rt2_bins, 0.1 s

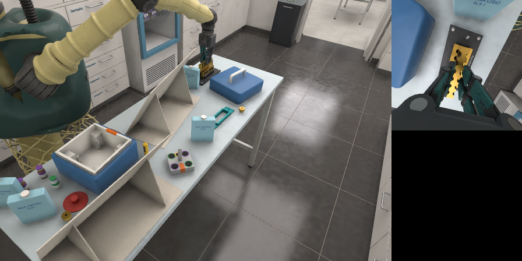R 832 109 927, 1 1 -100, -70 71 1, 18. Base. Camera 479 -1199 1589, 18 73 -67, 98 -20 4

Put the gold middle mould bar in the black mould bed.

0 129 128 126 128 128 128 255 128 128 128
